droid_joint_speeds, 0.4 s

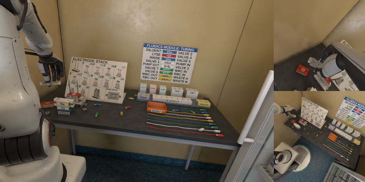R joints -26 -5 120 -14 28 3, 547 254 165, 6 3 -100, 93 37 6, 35, tips 21 44 178, 31 100 181, 5 100 181, -18 115 173, -39 118 155. Torso joints 463. Base. Camera -233 -302 500, 92 4 -39, 8 -99 9

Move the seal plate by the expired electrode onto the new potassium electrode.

[0.23, -0.06, -0.21, -0.49, 0.37, 0.50, 0.85, 0.000, 0.000, 0.000, 0.000, 0.000, 0.000, 0.000, 0.000, 0.000, 0.000, 0.000, 0.000, 0.000, 0.000, 0.000, 0.000, 0.000, 0.000, 0.000]
